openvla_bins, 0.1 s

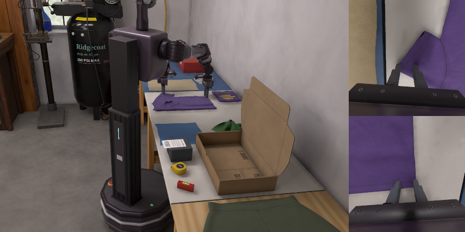R 241 -158 2385, -4 90 43, -17 -44 88, 29. L -86 -184 2407, -4 90 43, 17 43 -89, 28. Base. Camera 902, 4 -90 -43

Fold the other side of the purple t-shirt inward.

128 130 129 128 128 128 67 128 129 129 128 128 128 65 128 128 128
